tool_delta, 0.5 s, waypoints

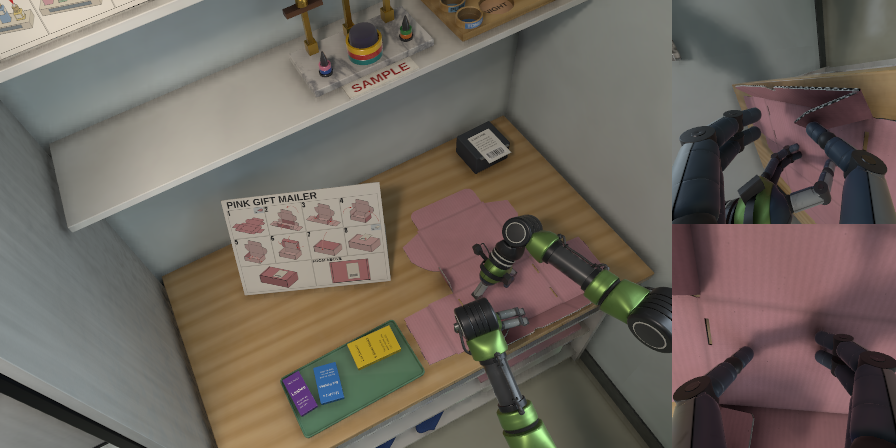R 221 1391 676, 0 100 1, 81 0 58, 67, tips 0 -43 146, 12 42 147, -12 42 147. L 238 1321 550, 68 66 31, -70 72 0, 49, tips 0 34 145, 12 -33 146, -12 -33 146. Base. Camera 1411, -12 83 55, 99 14 0

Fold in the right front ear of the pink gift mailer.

R473551452516528473501t500500500i500501500m500499500 L482500453487494517511t500505500i500495500m500495500 B500500500
